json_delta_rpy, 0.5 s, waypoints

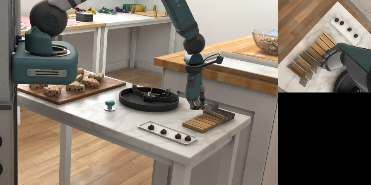R 614 38 62, 55 39 -74, -54 -51 -67, 0, tips 15 42 123, 23 56 125, 6 54 124. Base. Camera 56 -1306 534, 22 93 -30, 98 -21 8

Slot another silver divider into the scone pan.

{"arm": {"position": {"x": -11.2, "y": 9.9, "z": 44.6}, "rotation": {"roll": -0.2, "pitch": 6.8, "yaw": 16.6}, "thumb": {"thumb_x": 0.8, "thumb_y": 15.0, "thumb_z": -5.6}, "index": {"index_x": -1.0, "index_y": -9.0, "index_z": -3.0}, "middle": {"middle_x": -0.8, "middle_y": -8.0, "middle_z": -3.8}}}
